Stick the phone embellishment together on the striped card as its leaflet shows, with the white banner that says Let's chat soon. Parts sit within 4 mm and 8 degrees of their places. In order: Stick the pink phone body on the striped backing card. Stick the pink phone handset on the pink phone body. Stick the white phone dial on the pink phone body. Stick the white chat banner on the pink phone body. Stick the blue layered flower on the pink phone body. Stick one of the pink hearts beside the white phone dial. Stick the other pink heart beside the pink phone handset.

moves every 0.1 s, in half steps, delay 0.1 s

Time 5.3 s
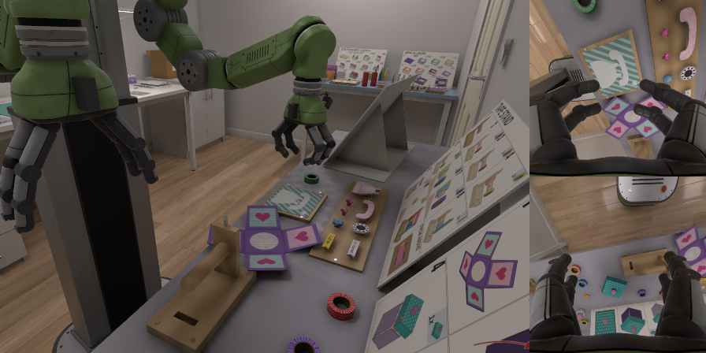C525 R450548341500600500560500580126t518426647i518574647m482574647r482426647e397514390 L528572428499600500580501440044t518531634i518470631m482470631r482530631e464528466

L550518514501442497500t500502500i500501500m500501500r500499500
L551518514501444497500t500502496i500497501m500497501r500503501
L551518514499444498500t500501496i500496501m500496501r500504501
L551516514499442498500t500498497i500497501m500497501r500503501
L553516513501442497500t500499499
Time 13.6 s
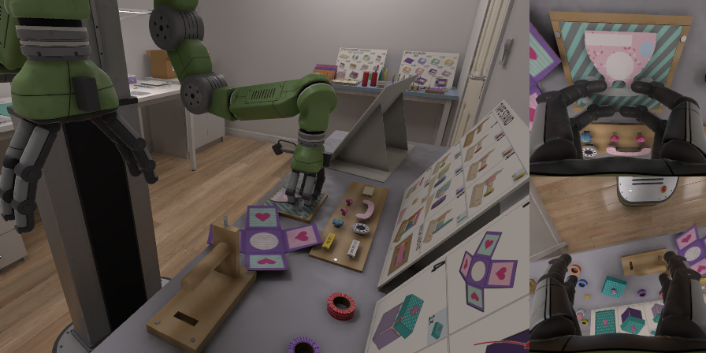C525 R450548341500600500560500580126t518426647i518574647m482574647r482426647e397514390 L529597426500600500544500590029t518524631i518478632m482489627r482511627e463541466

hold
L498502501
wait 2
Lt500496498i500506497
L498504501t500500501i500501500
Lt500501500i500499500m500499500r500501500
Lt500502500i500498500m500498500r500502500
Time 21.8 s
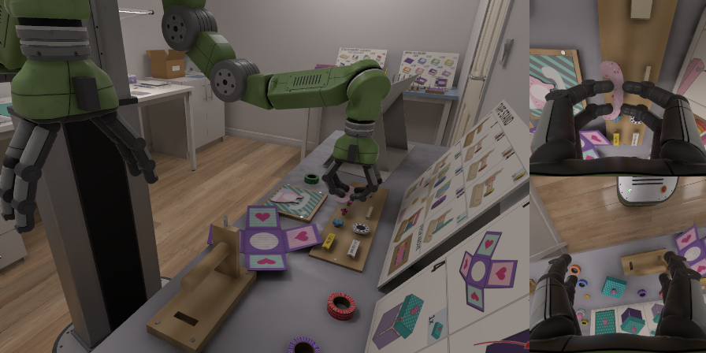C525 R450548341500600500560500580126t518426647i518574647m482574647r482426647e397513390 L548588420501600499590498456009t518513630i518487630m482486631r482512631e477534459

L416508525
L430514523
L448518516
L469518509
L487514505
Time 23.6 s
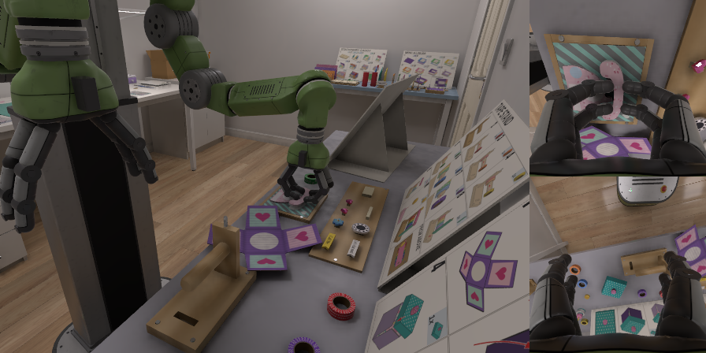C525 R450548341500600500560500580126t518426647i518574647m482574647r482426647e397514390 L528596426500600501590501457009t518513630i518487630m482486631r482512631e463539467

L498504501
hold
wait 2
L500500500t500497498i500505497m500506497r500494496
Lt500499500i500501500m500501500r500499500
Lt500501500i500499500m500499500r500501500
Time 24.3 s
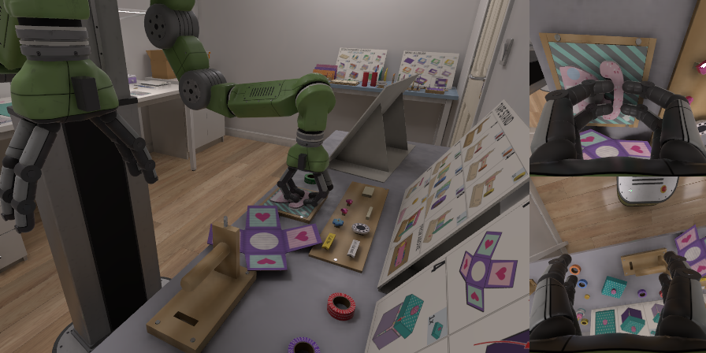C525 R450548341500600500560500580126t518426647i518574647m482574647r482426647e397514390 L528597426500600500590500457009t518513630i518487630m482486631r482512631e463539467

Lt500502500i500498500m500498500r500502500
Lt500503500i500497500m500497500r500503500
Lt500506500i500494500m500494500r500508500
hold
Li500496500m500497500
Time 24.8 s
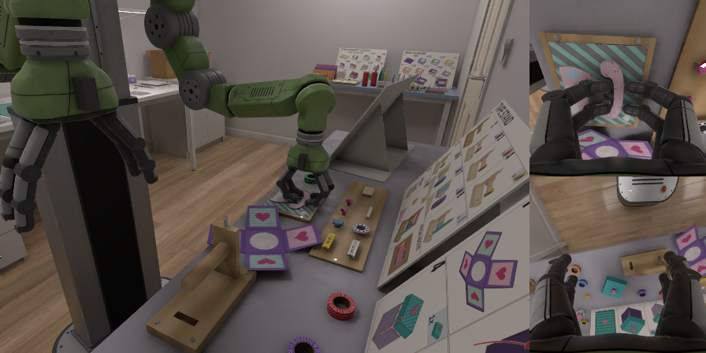C525 R450548341500600500560500580126t518426647i518574647m482574647r482426647e397514390 L528597426500600500590500457020t518519630i518482631m482481631r482519631e463539467

L499496503r500502499
L498490501t500501500
L504488499
L511492494
L513498493
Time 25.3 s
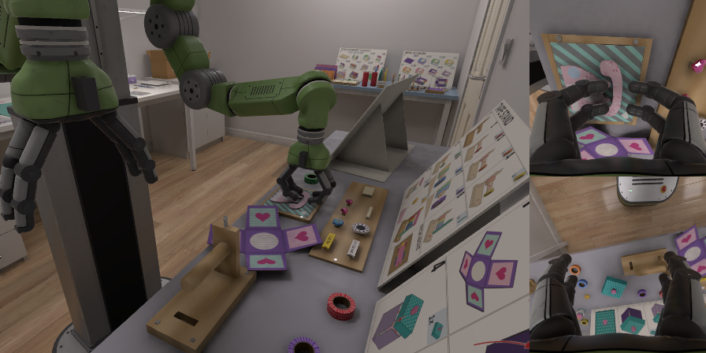C525 R450548341500600500560500580126t518426647i518574647m482574647r482426647e397514390 L529595426500600500590500457024t518520630i518480631m482480631r482520630e464538466

L511504494
L508506497
L502506499
L498508501
L498508501
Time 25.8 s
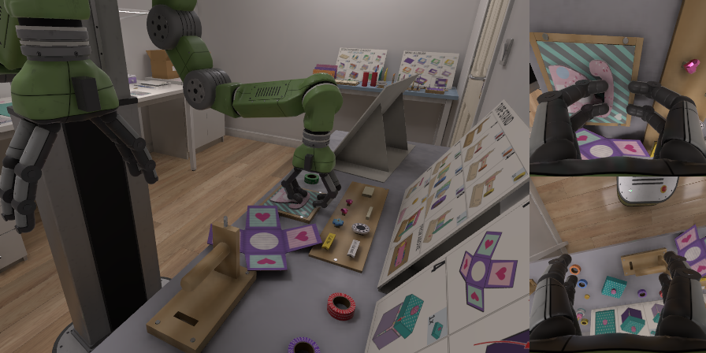C525 R450548341500600500560500580126t518426647i518574647m482574647r482426647e397514390 L531597424500600500590501457024t518520630i518480630m482480630r482520630e465538465

hold
hold
Lm500499501
hold
L499504503
hold
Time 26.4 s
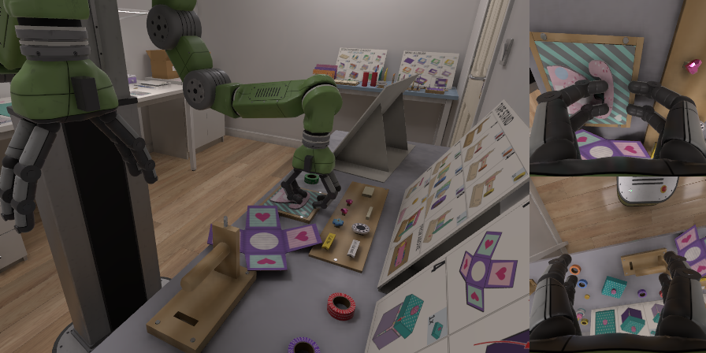C525 R450549341500600500560500580126t518426647i518574647m482574647r482426647e397514390 L531597424500600500590500457024t518520630i518480630m482480630r482520630e466538465

Lt500502500i500497501m500497501r500502500
L499498503t500507500i500491501m500490501r500507500
L498490501t500510501i500486501m500486501r500509500
L501480497500490500500i500487501m500486501
L506474494500478500500i500496500m500496500
L517472481500464500500t500501500i500501500m500501500
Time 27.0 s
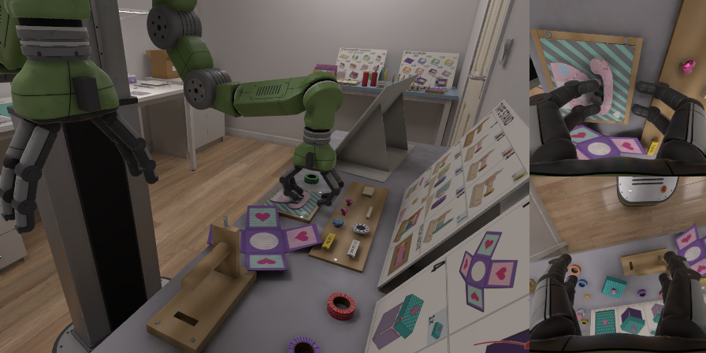C525 R450548341500600500560500580126t518426647i518574647m482574647r482426647e397514390 L532593423499600500595501468047t518530631i518467631m482467631r482529630e467538464

L527474469499450498500
L535478460500442500500m500502499
L540484456500442500500
L541488454500442500500m500501500
L542490456500440500500
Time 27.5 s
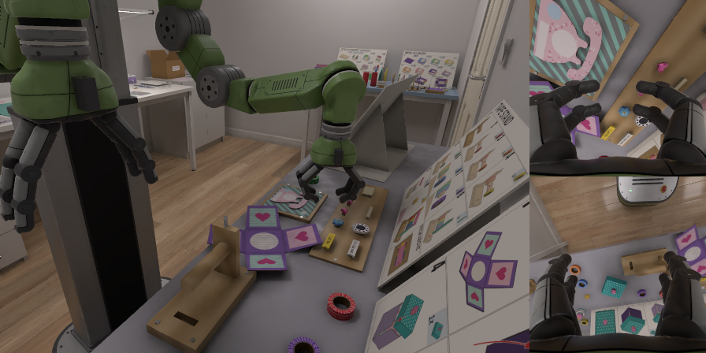C525 R450549341500600500560500580126t518426647i518574647m482574647r482426647e397514390 L541589413499600501599501516045t518530631i518469631m482469630r482530630e478534455

L540492456499440498500
L539496454499442498500
L541500454497442499500
L542502456497442499500
L535508462499440498500
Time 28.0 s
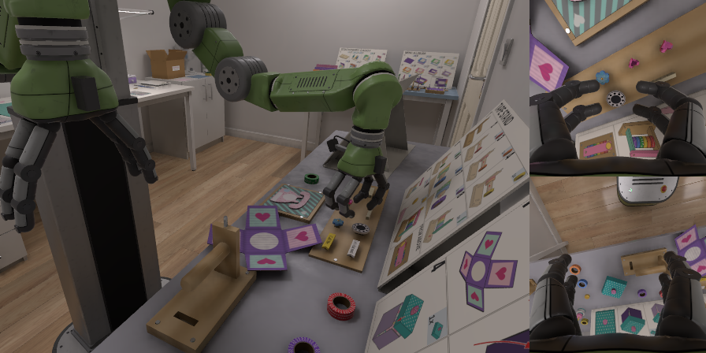C525 R450548341500600500560500580126t518426647i518574647m482574647r482426647e397514390 L553589400499600500575501566045t518530631i518469631m482470631r482530630e491527445

L527510469499442498500
L517512481499452498500
L507510491497466499500
L501506497497482499500
L498502501499494498500
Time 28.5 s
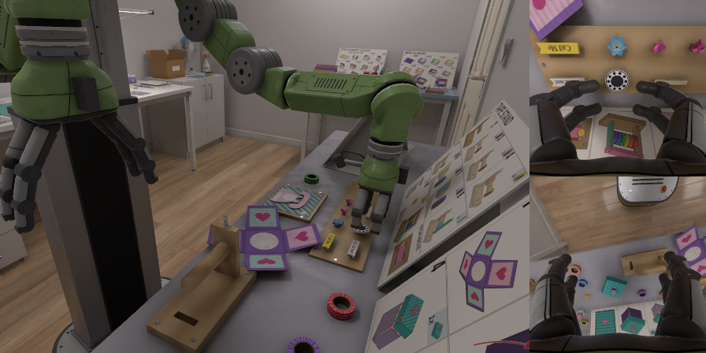C525 R450548341500600500560500580126t518426647i518574647m482574647r482426647e397514390 L558592395499600500544500590045t518530631i518469631m482470631r482530630e496523441

hold
hold
hold
L502506499
L502516499
L502516499
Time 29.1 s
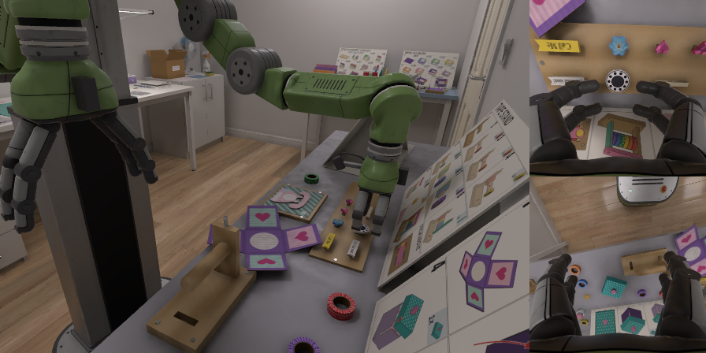C525 R450548341500600500560500580126t518426647i518574647m482574647r482426647e397514390 L558593395500600500544500590045t518530631i518469631m482470631r482530630e496523440

L498514501
L499508503
L497506503
L498502501
L498500501
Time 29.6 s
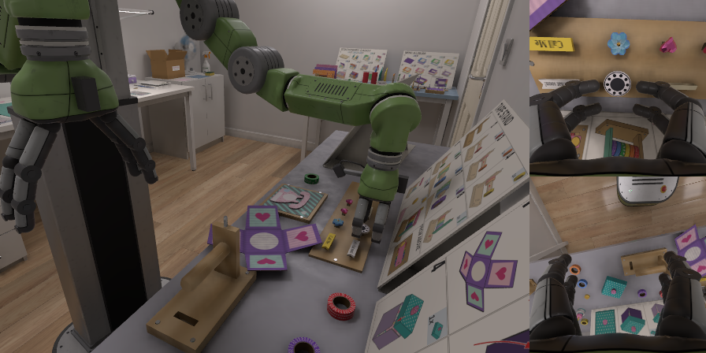C525 R450548341500600500560500580126t518426647i518574647m482574647r482426647e397514390 L558597395500600500544500590045t518530631i518469631m482470631r482530630e497523440

hold
hold
Lt500496499i500503499m500503500r500497500
Lt500490499i500509499m500508500r500492500
Lt500488500i500512500m500512500r500488500
Lt500491500i500512500m500512500r500488500
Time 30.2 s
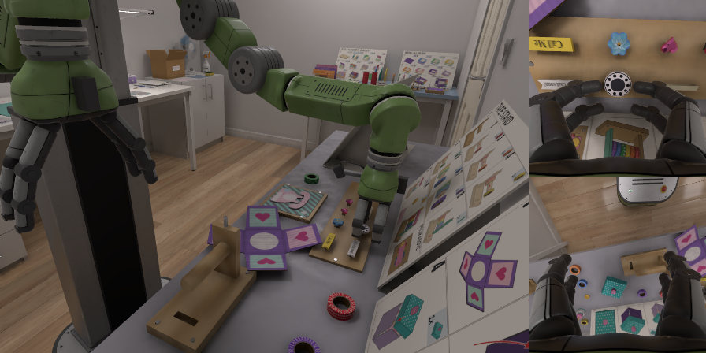C525 R450548341500600500560500580126t518426647i518574647m482574647r482426647e397514390 L558597395500600500544500590031t518523631i518476631m482477631r482523630e497523440

Lt500505500i500503500m500509500
Lt500502498i500504498m500500499r500501499
Lt500500497i500505496m500499497r500501498
L499494503t500499499m500499498
L498486505t500495499i500508498m500504499r500496499
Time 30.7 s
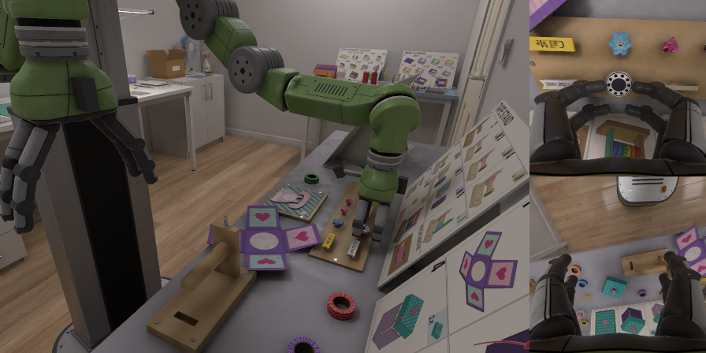C525 R450549341500600500560500580126t518426647i518574647m482574647r482426647e397514390 L558596394500600500544500590030t518525630i518479629m482483629r482517629e497523440

L493478509r500495499
L484474516t500493498i500508498m500505499r500495499
L469474528t500492497i500511496m500505498r500495498
L455476541t500491497i500512495m500505498r500495499
L443480556500500500500m500503499r500497499
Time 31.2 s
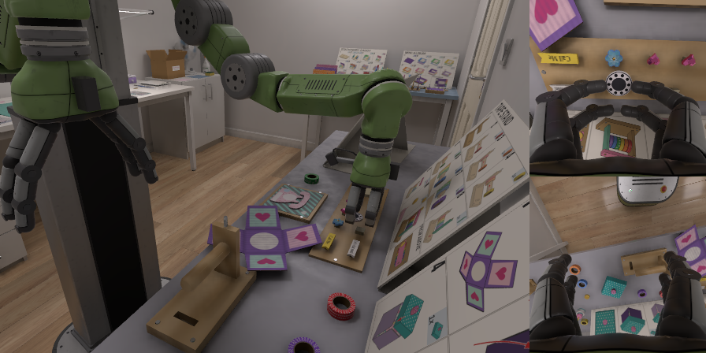C525 R450549341500600500560500580126t518426647i518574647m482574647r482426647e397514390 L552590400500600500544500590029t518524631i518479631m482489627r482511627e489529446

L435486563
L432492566
L430498567
L430502567
L433506564
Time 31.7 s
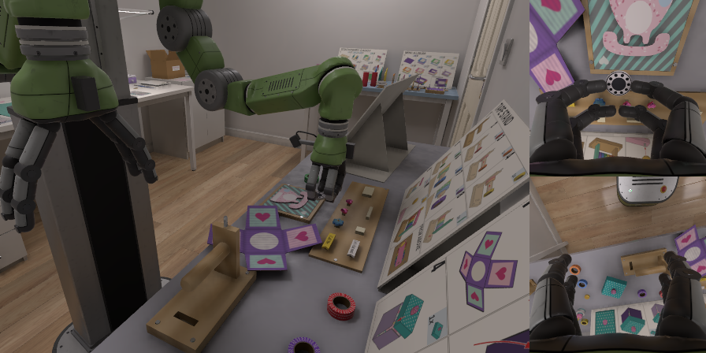C525 R450548341500600500560500580126t518426647i518574647m482574647r482426647e397513390 L534588418501600499544501590029t518523632i518478631m482491627r482509627e470538461

L443512556
L455516546
L468516530
L483516517
L492510507
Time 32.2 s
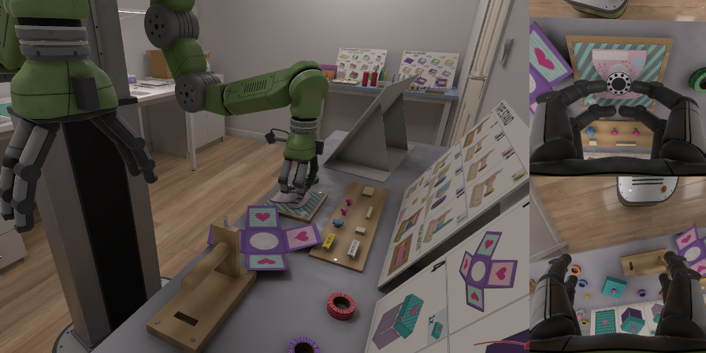C525 R450548341500600500560500580126t518426647i518574647m482574647r482426647e397514390 L524592428500600499544500590029t518523632i518478631m482491627r482509627e459541469

hold
hold
hold
hold
L499508498
L499518496500502500500
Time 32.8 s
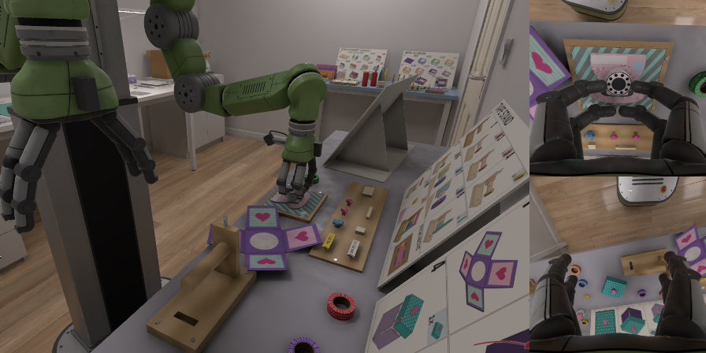C525 R450548341500600500560500580126t518426647i518574647m482574647r482426647e397514390 L523593428500600500544500590029t518523632i518478631m482491627r482509627e459541469

L497518499
L498512501
L499508503
L498504501
hold
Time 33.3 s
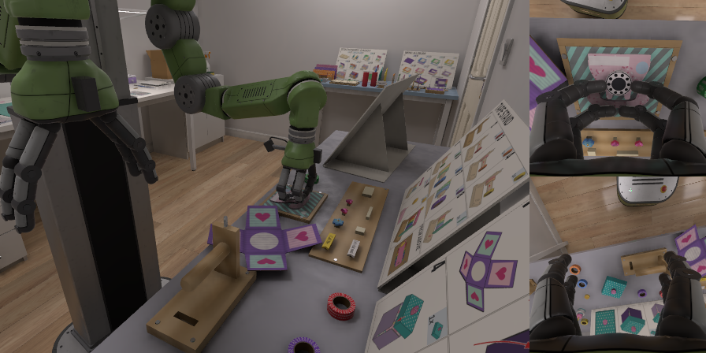C525 R450548341500600500560500580126t518426647i518574647m482574647r482426647e397514390 L524596428500600500545500589029t518523632i518478631m482491627r482509627e459542469

hold
hold
L498504501t500496498i500506498
Lt500500501i500501500
Lt500501500i500499500m500499500r500501500
Lt500502500i500498500m500498500r500502500
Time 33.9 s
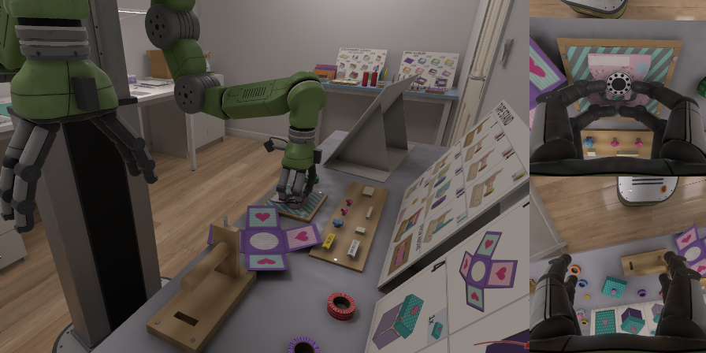C525 R450549341500600500560500580126t518426647i518574647m482574647r482426647e397514390 L524596428500600500545500589029t518524631i518478631m482491627r482509627e459542469

Lt500503500i500497500m500497500r500503500
L497502503t500504500i500496500m500496500r500504500
Lt500507500i500492500m500487502r500513502
L498498501t500508500i500491501m500484503r500516503
L498492501m500486503r500514503
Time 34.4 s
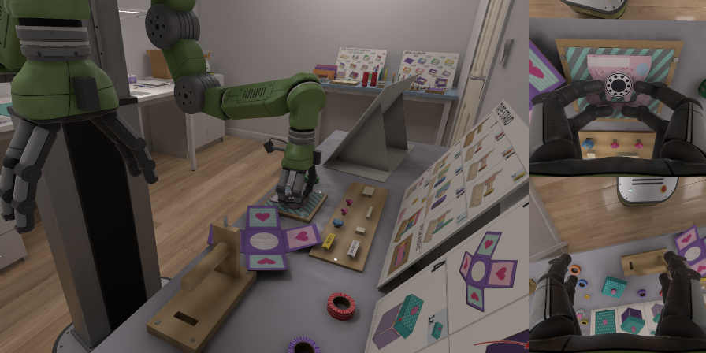C525 R450548341500600500560500580126t518426647i518574647m482574647r482426647e397514390 L523597428500600500545500589042t518530631i518472631m482482628r482518628e458542469

L501486502t500501500
L504486511t500497500i500500499m500496501r500504501
L507492521t500497499i500502498
L509500525
L509504520i500502499
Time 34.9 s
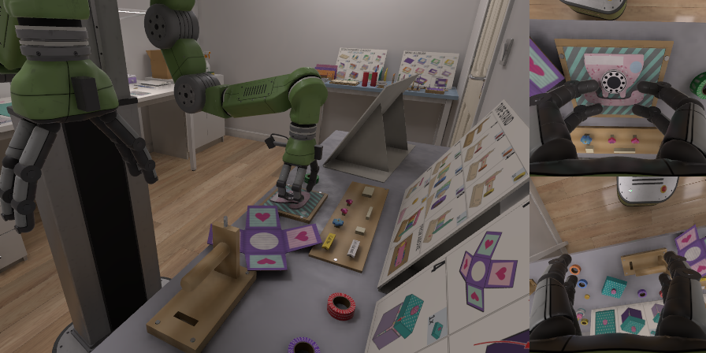C525 R450548341500600500560500580126t518426647i518574647m482574647r482426647e397514390 L525595431500600499545500589046t518531630i518469630m482471630r482529630e458542470

L505506513t500499500i500501500
L501508504
L498508501
L498506501
hold
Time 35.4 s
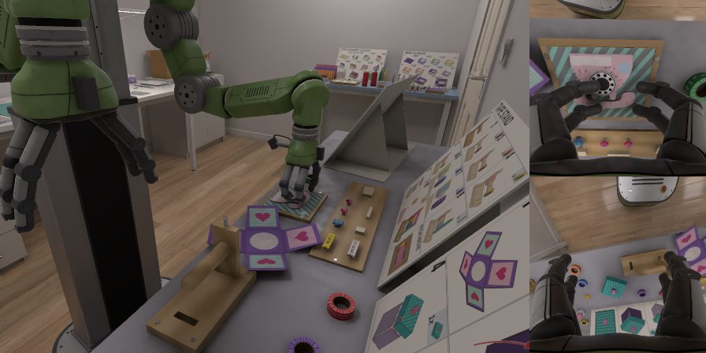C525 R450548341500600500560500580126t518426647i518574647m482574647r482426647e397514390 L526596433500600500545500589043t518530630i518470630m482471630r482529630e459542470

L499504503
Li500499502
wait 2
L499496503t500494500i500504502m500505500r500495500
L500488500t500489500i500510501m500510500r500490500
L503478490500510500500t500498500i500502500m500502500r500498500
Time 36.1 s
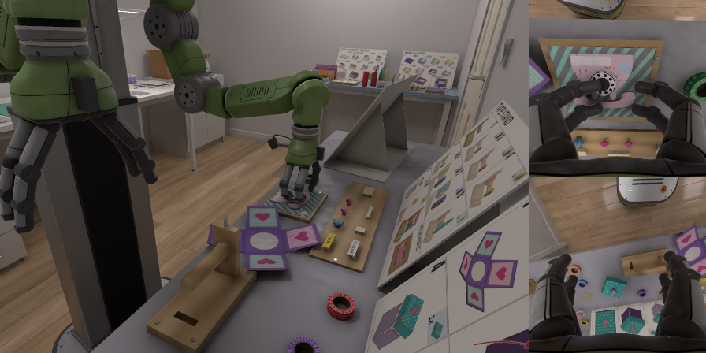C525 R450549341500600500560500580126t518426647i518574647m482574647r482426647e397514390 L526596433500600500545500589034t518524631i518474631m482475630r482525630e459542470

L507472478500524500500t500498499i500505498m500505498r500495498
L514474457500540500500t500503500i500502500m500502500r500498500
L522476437500554500500t500498501i500504501m500504501r500496501
L527480427500560500500t500497501i500504501m500503501r500497501
L530486422500560500500t500498500i500500501m500500501r500500501
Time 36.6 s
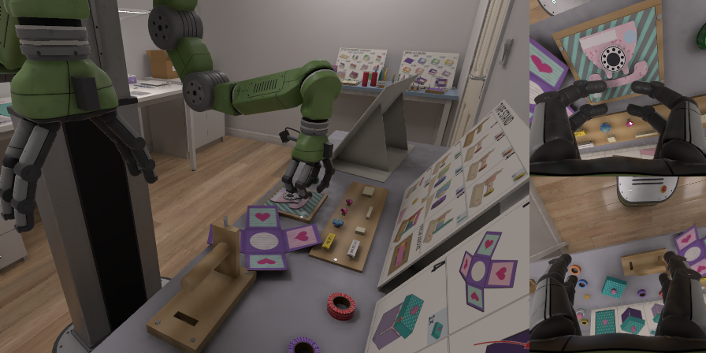C525 R450549341500600500560500580126t518426647i518574647m482574647r482426647e397514390 L532589417499600500580500560026t518522631i518480631m482480631r482520631e468538462

L530490422499558498500t500498499i500503499m500503499r500496499
L530494422497558499500t500499500i500501500m500501500r500499500
L530496422498560501500t500499500i500503499m500503499r500498499
L529498420497560499500t500497499i500506498m500505498r500495498
L529502420497558499500t500499500i500499500m500499500r500501500
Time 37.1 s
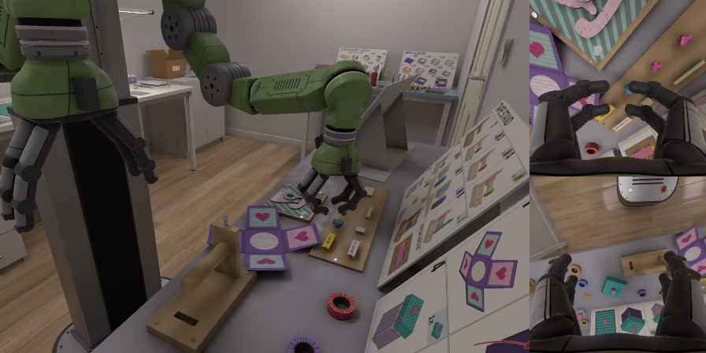C525 R450548341500600500560500580126t518426647i518574647m482574647r482426647e397514390 L539588397499600501599501513021t518520630i518483630m482483630r482517630e482531447

L528506424497558499500t500499500i500498501m500498501
L525508434497560499500
L520510448497558499500
L512512468497544499500
L505512485497530499500
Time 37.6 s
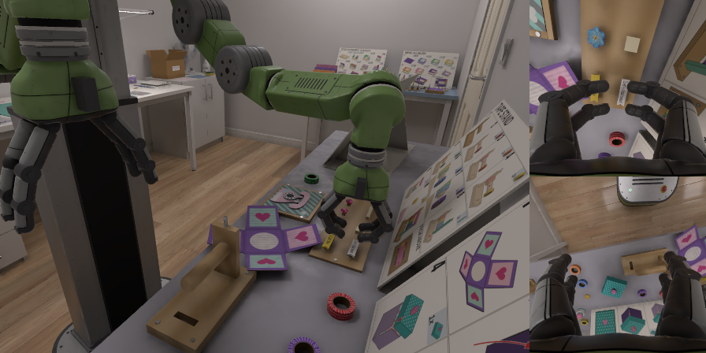C525 R450549341500600500560500580126t518426647i518574647m482574647r482426647e397514390 L546591381499600501593501462021t518519630i518481631m482481631r482519630e491521434

L501508496497516499500
hold
L499500503499500498500
hold
hold
